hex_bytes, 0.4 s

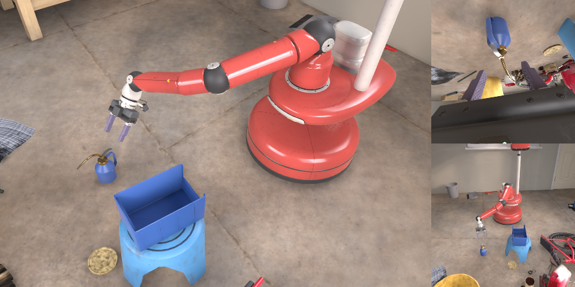R -361 1047 1030, -41 77 -49, 77 0 -64, 69. Camera 1252, 2 73 69, 100 -3 0

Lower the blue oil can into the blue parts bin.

8337C08347F484980B5EB
